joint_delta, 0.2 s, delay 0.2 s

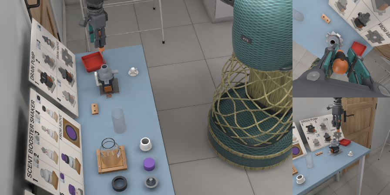R joints 137 44 49 88 -62 -85 -138, 798 -354 252, 7 -3 -100, -19 -98 1, 31. Torso joints 486. Camera 1584 916 1433, -43 -53 -73, -73 68 -6

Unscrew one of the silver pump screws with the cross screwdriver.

R480517533502496496266469
